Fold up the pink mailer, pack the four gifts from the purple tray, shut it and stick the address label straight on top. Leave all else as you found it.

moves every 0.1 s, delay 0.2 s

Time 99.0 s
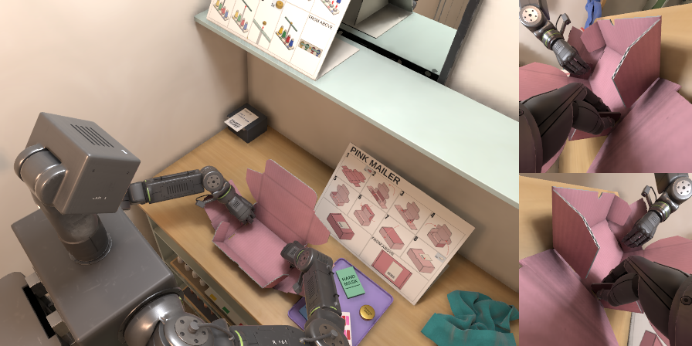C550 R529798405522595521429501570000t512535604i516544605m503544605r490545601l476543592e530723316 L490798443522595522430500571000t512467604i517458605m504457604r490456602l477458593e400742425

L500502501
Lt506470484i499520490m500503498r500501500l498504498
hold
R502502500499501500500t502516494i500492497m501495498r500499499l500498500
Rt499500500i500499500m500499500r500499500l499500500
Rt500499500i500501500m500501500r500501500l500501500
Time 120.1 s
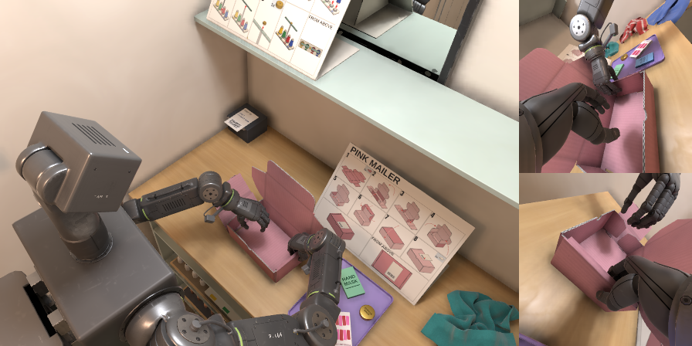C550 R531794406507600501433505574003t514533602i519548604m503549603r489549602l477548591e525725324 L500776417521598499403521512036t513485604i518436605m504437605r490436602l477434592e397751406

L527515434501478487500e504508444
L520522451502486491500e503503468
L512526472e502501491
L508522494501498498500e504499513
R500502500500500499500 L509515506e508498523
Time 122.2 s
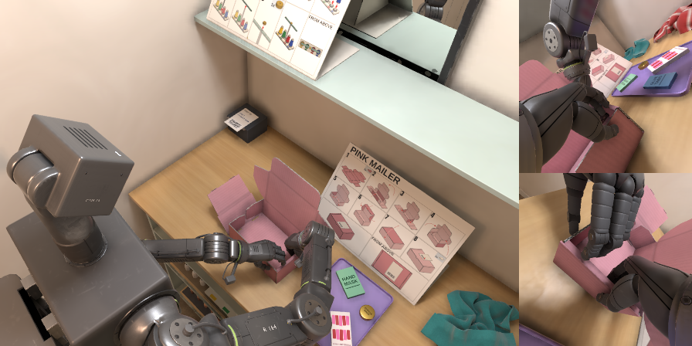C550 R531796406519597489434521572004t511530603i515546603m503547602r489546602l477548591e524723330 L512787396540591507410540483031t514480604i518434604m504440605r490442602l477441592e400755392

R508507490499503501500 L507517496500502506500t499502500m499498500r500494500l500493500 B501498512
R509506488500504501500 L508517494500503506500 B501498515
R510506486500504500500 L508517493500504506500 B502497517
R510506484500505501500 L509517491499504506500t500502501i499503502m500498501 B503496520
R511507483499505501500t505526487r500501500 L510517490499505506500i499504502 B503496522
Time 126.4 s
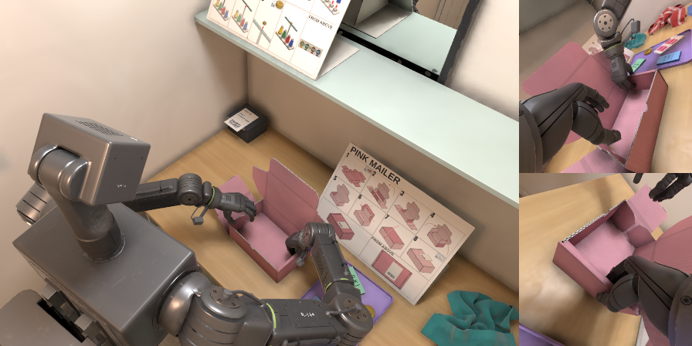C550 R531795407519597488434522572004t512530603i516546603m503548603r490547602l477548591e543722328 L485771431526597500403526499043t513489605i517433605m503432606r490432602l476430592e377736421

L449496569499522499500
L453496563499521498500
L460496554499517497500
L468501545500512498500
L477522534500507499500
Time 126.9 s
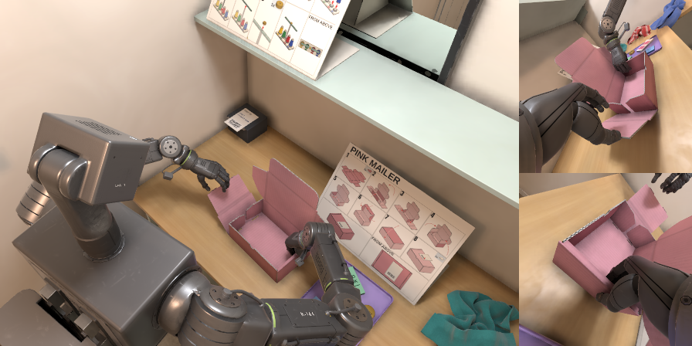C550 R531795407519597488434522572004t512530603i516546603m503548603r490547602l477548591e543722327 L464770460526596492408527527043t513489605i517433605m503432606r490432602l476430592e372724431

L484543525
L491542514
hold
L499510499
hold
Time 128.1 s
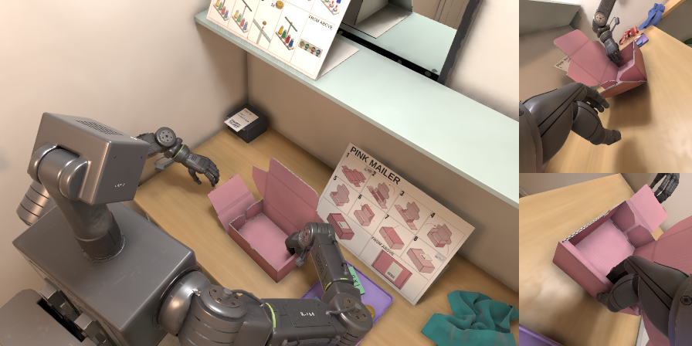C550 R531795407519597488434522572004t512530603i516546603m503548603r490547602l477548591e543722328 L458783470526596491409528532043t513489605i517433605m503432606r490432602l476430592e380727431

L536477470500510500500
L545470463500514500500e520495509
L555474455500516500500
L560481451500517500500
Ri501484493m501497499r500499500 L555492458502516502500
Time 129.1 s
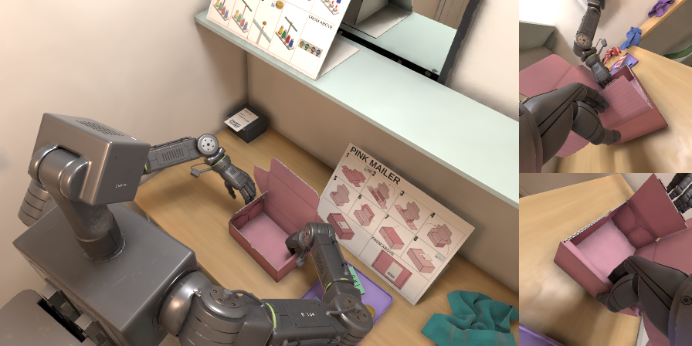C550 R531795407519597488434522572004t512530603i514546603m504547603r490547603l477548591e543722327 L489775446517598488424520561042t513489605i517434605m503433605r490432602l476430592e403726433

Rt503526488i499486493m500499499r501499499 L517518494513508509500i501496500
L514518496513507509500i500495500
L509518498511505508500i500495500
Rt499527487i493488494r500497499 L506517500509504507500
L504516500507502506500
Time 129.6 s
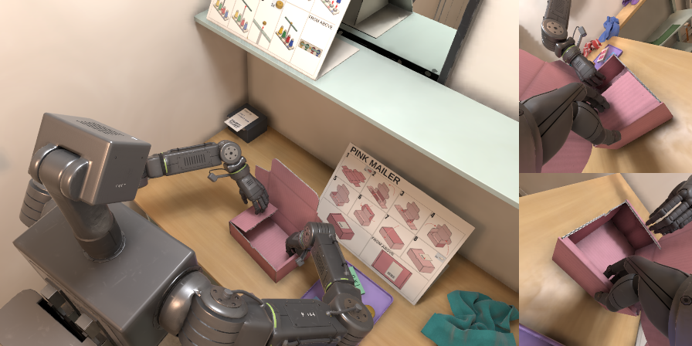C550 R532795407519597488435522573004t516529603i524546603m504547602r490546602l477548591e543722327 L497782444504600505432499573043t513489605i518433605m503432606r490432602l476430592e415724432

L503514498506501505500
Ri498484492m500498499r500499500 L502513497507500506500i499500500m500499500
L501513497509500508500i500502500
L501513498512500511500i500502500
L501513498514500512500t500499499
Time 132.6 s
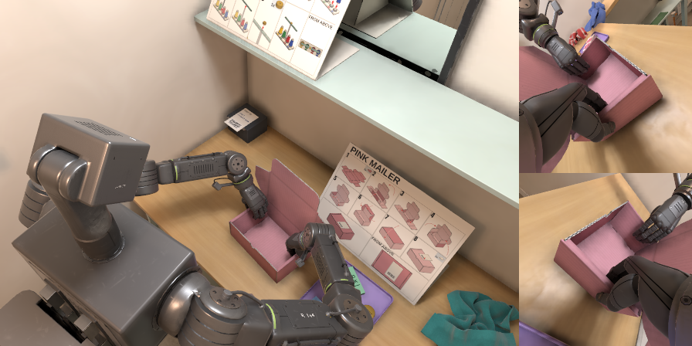C550 R532795406519597488434522572004t513530603i517546603m504547603r489547602l477548591e543722327 L496794447502600508434495575012t512472602i517448604m504447604r489447602l477447592e421725429

hold
L499502499t503477490r501505498
Rm500498499r501500500 Lt504476489i500514494m500508497r500504499l500504500
Rt502521491i500488494m500499499
R498497501t501507498i500496499m500499500r500501500 Lm500508497
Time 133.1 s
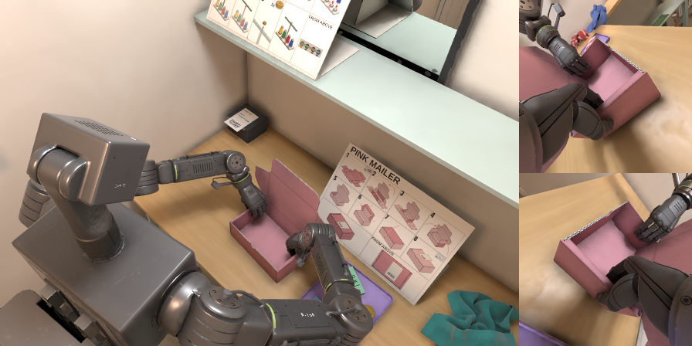C550 R532795406519597488434522572004t513530603i517546603m504547603r489547602l477548591e543722327 L496794447502600507434496575004t512468601i516452603m504451602r490451601l477448592e421725429

R498495501t500499500i500501500m500501500l500501500 Lr501504498
R498494501t500499500m500502500r499501500l500502500 Lt504475488r501505498
R499493501t500499500i499502500m500503500r499502500l500503500
R499483500t500499499i500502500m500503500r500503500l500503500 Lr500503499
R500471500t500495499i500507501m500506501r500508500l500507500
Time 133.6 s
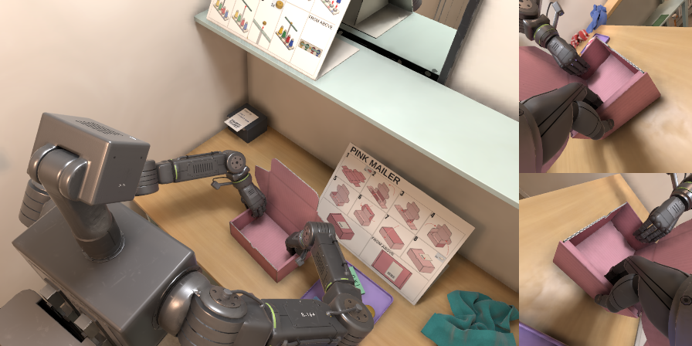C550 R531794407519597488434522572010t513526604i517548603m504549603r489548602l477550591e544721327 L496794447503600507434496575004t512469602i515453603m504452603r490451601l477451592e421725429

R500460500t500488500i500514502m500512502r501513500l499510501
R500458500t500488500m500511502l500511501
R500469500t500493501m500509501r501509500l500510500
hold
Rt500501500i500502500 Lt504476488m500509495r500504498
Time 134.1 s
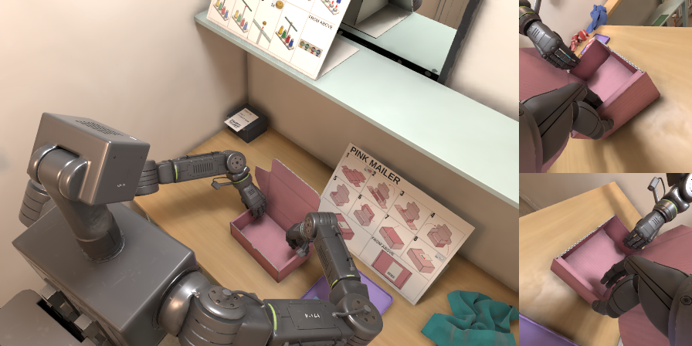C550 R531780407519597488434522572035t512514604i517562605m504561605r489561602l477562592e547716325 L496794447503600507434496575004t512468602i515452603m504452603r490451602l477451592e421725429

Rt500501500r500501500
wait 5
R500500499
hold
hold
R484495501507518506500 Lt503477490i502513495r501503499
R467490503514535512500
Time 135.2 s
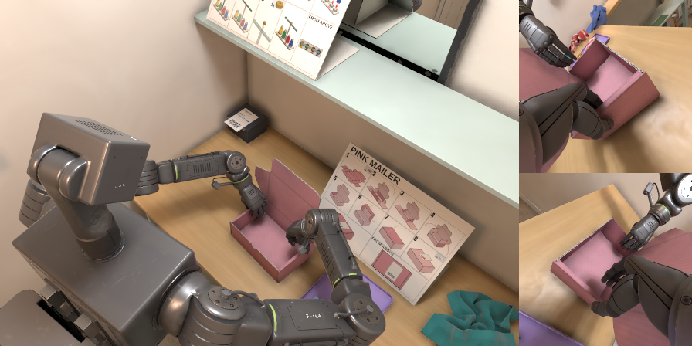C550 R532779407519597488434522572036t512515604i517564605m504563605r490564602l477566592e548716325 L496794447502600507434496575004t512468602i515452603m503452603r489451601l477451592e421725429

R452488506520547515500 Lt503479491i501512496m501508496
R445490509522547514500 Li499509496
R442493514523543511500
R440496519522539507500
R437499525521536504500
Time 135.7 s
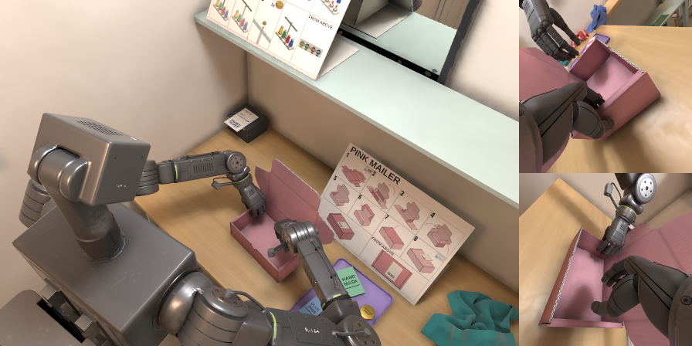C550 R514776410502600507482494598036t512515604i517564605m504563605r490564602l477566592e542726315 L496794447502600507434496575004t512469602i519453604m503452603r490451601l477451592e421725429

R434502530519533501500
R433508534517528499500
R437514534513523497500e414540528 Lt502479491
R454522525509515497500e437523522
R474526515
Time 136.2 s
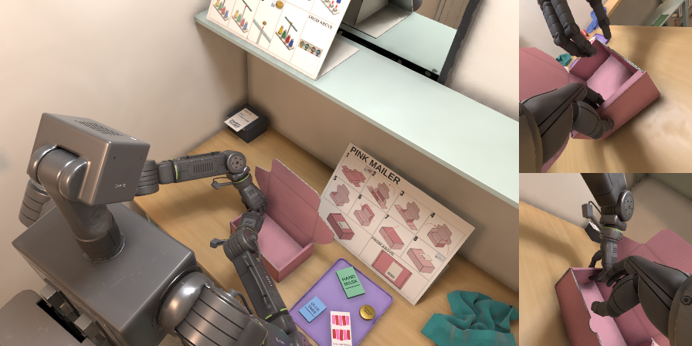C550 R489778424508595531526469591036t512515604i517564605m504564605r490564602l477566592e510749320 L496794447503600507434496575004t512469602i519452604m503452603r490451601l477451592e421725429

R494523508
R504515506
R507509506 L500503498502500502500
R507506505 L500505498505500504500
R505509503 L500507498507500506500
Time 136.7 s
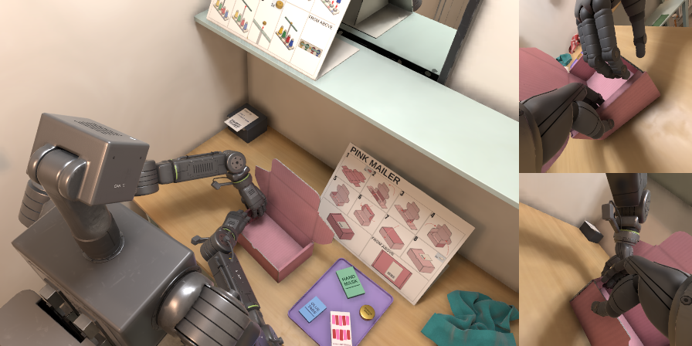C550 R484786429512593534531464588036t512515604i517564605m504564605r490564602l477566592e502752324 L496794447502600507434496575004t512469602i519452604m503452603r490451601l477451592e421725429

R504513501 L500508498508500507500
R503516501 L500509498508500507500
R502518500i500499501 L500509499507500506500
Lt504478490i499508497m501508495
hold
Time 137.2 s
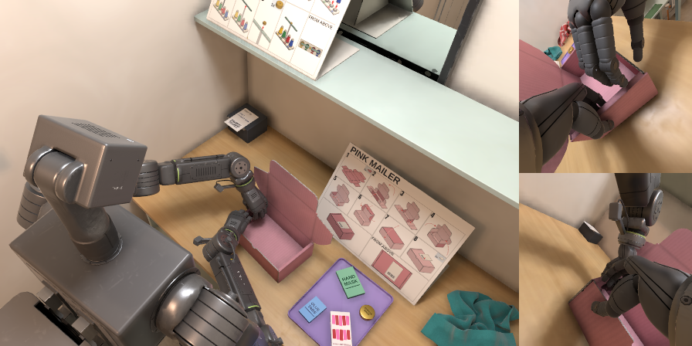C550 R484787429512592537530462587037t512515604i517566604m504564605r490564602l477566592e501752324 L496795447494598519435482573004t511470603i518453603m503453602r490452601l477451592e423724428

Ri501495501 L499507501500500501500t505476489i499506498m501507496r500501500
Ri501494501
Ri500493501
Ri500492501
Ri499490501
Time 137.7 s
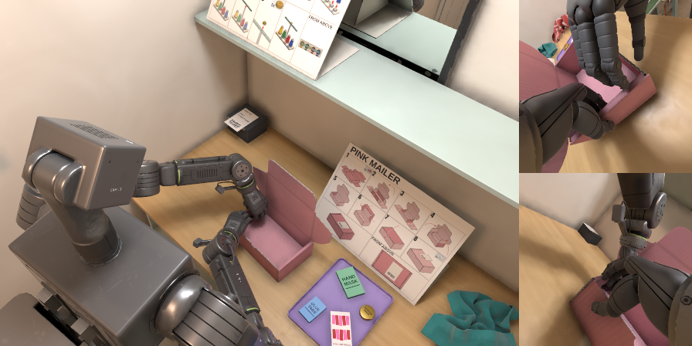C550 R484787429512592538530460587038t512515604i519568605m504564605r490564602l477566592e501752323 L496795447492597521435479573005t511471603i518454603m503453601r490453601l477451592e423724428

R502507502t500493500i499498501m500507500r500507500l500507500 L500505500t503487495i500503499m501503498
R499492501t500488500i499505501m500513500r500513500l500510500 L500503500t501500500i500501500m500501500r500501500
R502480496494500500500t500486500i499509500m500514500r500514500l500511499 L499501501498500500500t500501500i500499500m500499500r500499500l500499500
R511471490493501501500i500511500e518495499 L499497502496499498500t500501500i500498500m499498501r500498500l500498500
R529469475491503503500i500507499l500504498e530491489 L498494500496499496500t500501500i500497500m500497501r500497500l500497500
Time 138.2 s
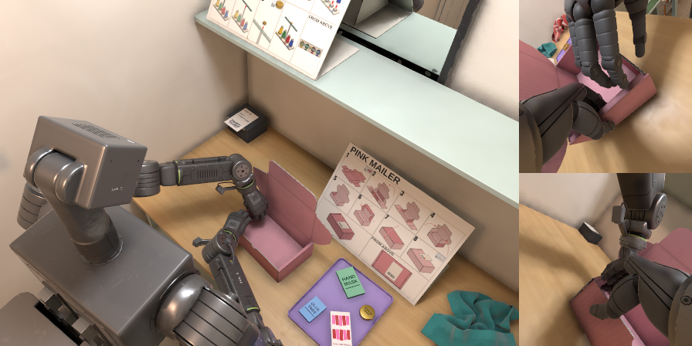C550 R484785429512593535531463588055t512505605i517572607m504574605r490575602l477575591e501752323 L496796447492598520435479573007t511473604i518453603m503453601r490453601l477451592e423725428

R548473460488506504500l500503499e540487478 L498494498497500497500t500502500i500497500m500497500r500496500l500496500
R562479450485508505500e545483470 L499485497t500510500i500490501m500489502r500491501l500491500
R569487448485509506500e545480466 L499469498t501512501i500488502m500487503r500490501l499487500
R569494451486510506500e541478466 L500458499500499500500t501509501i500489502r500489501l500489500
R566499454487510506500 L498458499499498500500i500493501m500494502r500492500l500493499
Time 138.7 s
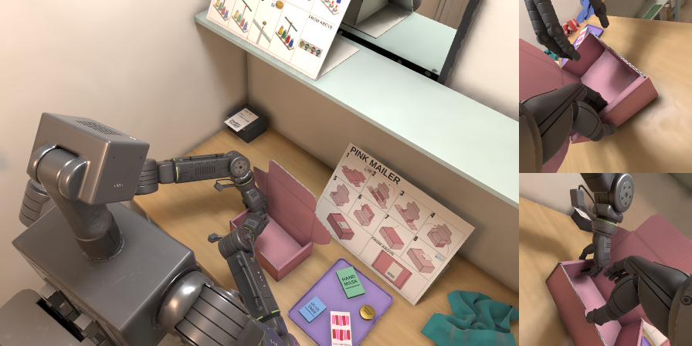C550 R502775414508598519539479590066t512500604i518579606m504578605r490579602l477580590e516747314 L496791447495598517434484574024t511480604i518444604m503443603r490444602l477441592e420724430

R564503456488511505500 L495466499498494499500
R564508456489511505500 L492472499496488498500e480494511
R553509464491510504500 L487476498494480497500
R534506477 L483479498492472496500m500499500
L477482497490464494500
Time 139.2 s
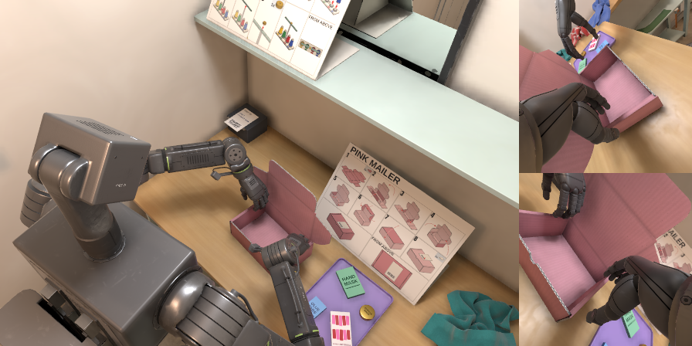C550 R529777395501600502553498585066t512500604i518579606m504578605r490579602l477580590e529737299 L494777447495599513426488566035t512485605i518437605m503437605r490436602l477434591e411721436

R502501497499501500500 L472484497488457491500
L467487495488450487500
L463489494489444484500
L463492492491445483500
R500499499 L467494492494451483500
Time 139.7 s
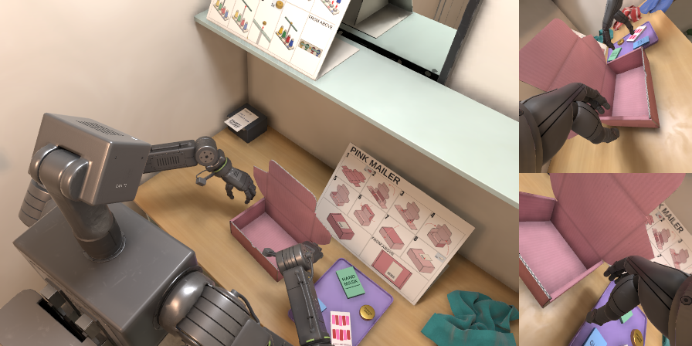C550 R532778393500600500556500583066t512500604i518579606m504578605r490579602l477580590e531736298 L483771445505600497401506510036t512485605i518437605m503436605r490436602l477434591e386725434

L473496492497458485500
L476498493499462486500
R500500500 L481499494500469489500
L487500496501480493500
hold
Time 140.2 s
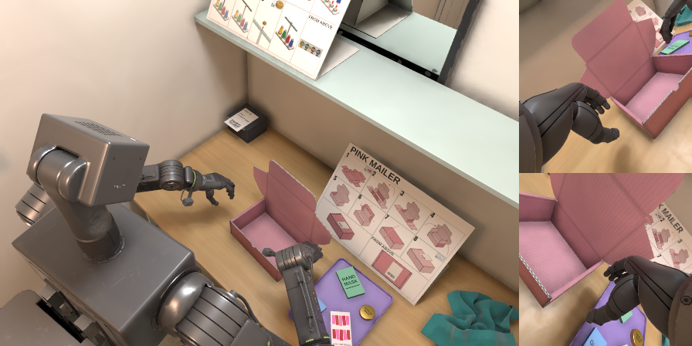C550 R532778393500600500556500583066t512500604i518579606m504578605r490579602l477580590e531736298 L473768442528596501417525451036t512485605i518437605m503436605r490436602l477434591e366733419

hold
hold
hold
hold
L499500499
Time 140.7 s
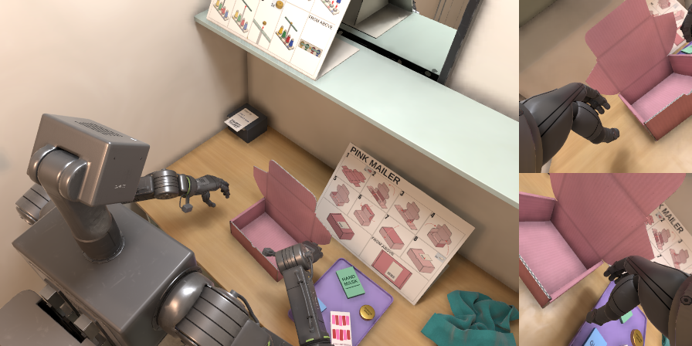C550 R532778393500600500556500583066t512500604i518579606m504578605r490579602l477580590e531736298 L471769442530595504422527444036t512485605i518437605m503436605r490436602l477434591e365736415

R499499498
L498500500
hold
hold
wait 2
R501498498500489500500t500503500m500499500r500499500l500499501
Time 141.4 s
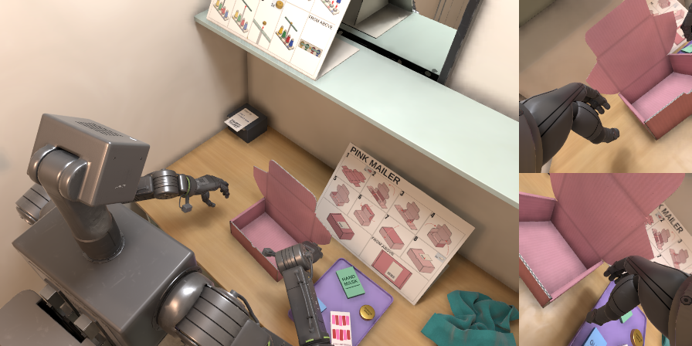C550 R532778393500600500556500583066t512500604i518579606m504578605r490579602l477580590e531736298 L471769443530595504421527444036t512485605i518437605m503436605r490436602l477434591e365735415

R503497496500476500500t500509500i500497500m500497500
R506499493500457500500t500503500i500500499m500499500
R508502488500444500500t500499500i500499500
R511508476500439501500
R513514462501441501500
R516523441501445501500
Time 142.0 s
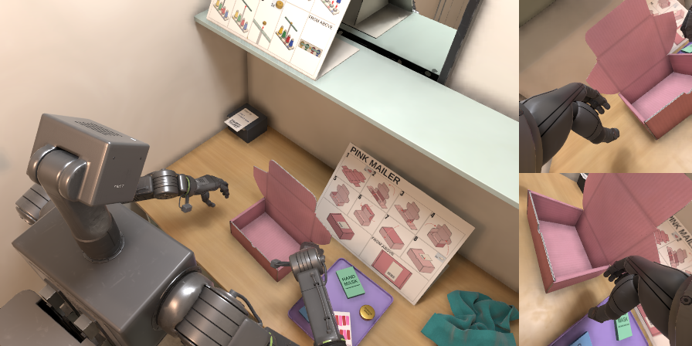C550 R534778390500600498510502600061t512503604i518578605m504577605r490578602l477579590e542722293 L471769443530595504421527444036t512485605i518437605m503436605r490436602l477434591e365735415

R516529428502449501500
R512523441502463501500
R506513466
R501504488 L499500499
hold
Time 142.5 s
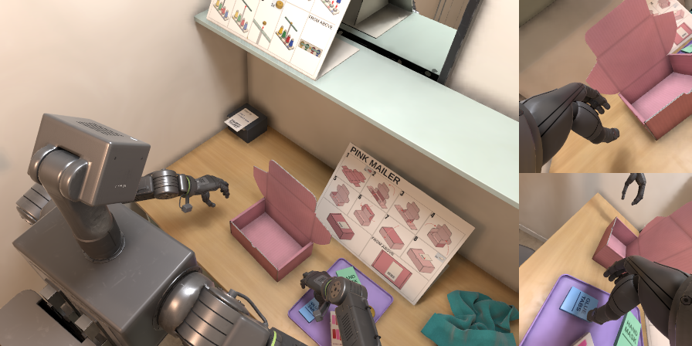C550 R539788368500600500443500582063t512502604i518577606m504577605r490578602l477579590e546710285 L471769442530595505421527445036t512485605i518437605m503436605r490436602l477434591e365735415

hold
hold
R501512497500499500500
R502524496500498500500
R502532496
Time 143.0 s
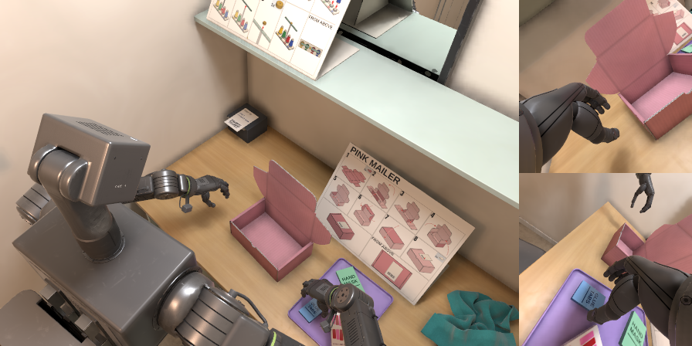C550 R540789366500600500440500580063t512502604i518577606m504577605r490578602l477579590e546710285 L471769442530595504421527444036t512485605i518437605m503436605r490436602l477434591e365736415

R501530498
R500525499
R499519499
R498512499
hold
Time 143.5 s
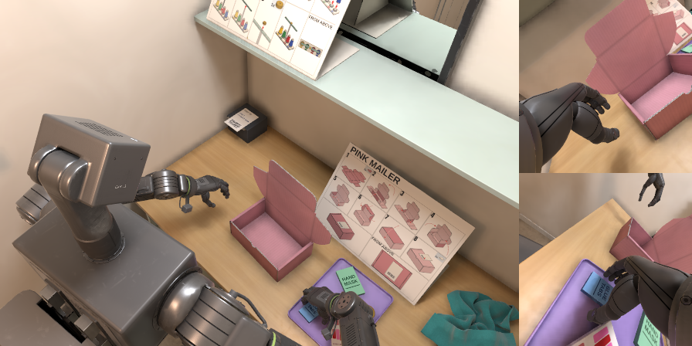C550 R540801365499600500439500579063t512502604i518577606m504577605r490578602l477579590e543717288 L471769442530595504421527444036t512485605i518437605m503436605r490436602l477434591e365736415

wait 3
Rm499500501
R500500500
hold
R500500501
hold
R500500500
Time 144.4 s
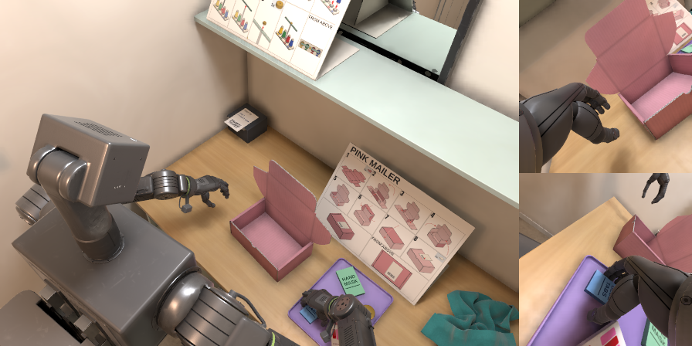C550 R540802365500600500439499579063t512502604i518577606m503577605r490578602l477579590e543718288 L471769442530595504421527444036t512485605i518437605m503436605r490436602l477434591e365736415

hold
hold
Rt500505500i500496500m500495500r500495500l500491501
hold
Rt500505500i500496500r500495500l500492501
Rt500505500i500496500m500495500r500495500l500494500
